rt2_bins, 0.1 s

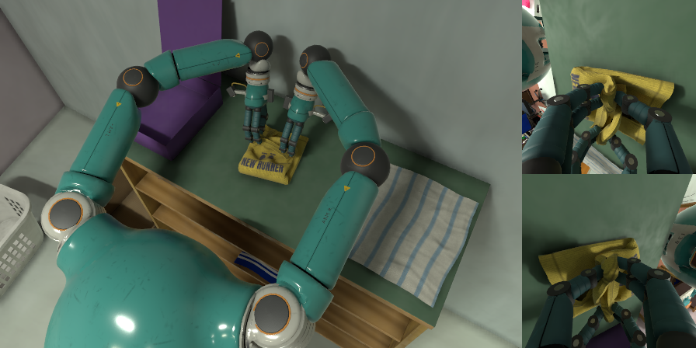R 530 -58 906, -47 7 -88, -88 -6 46, 10, tips 0 -13 144, 12 14 146, -12 13 145. L 531 37 906, -44 -14 -89, 89 6 -45, 12, tips 0 15 145, 12 -15 146, -12 -15 146. Base. Camera -59 -319 1758, 47 29 -83, 44 -90 -6

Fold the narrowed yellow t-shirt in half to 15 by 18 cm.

0 129 128 128 129 125 128 188 128 128 128 128 129 128 128 128 128 129 128 128 128 125 128 188 128 129 128 128 127 128 128 128 128 128 128 128
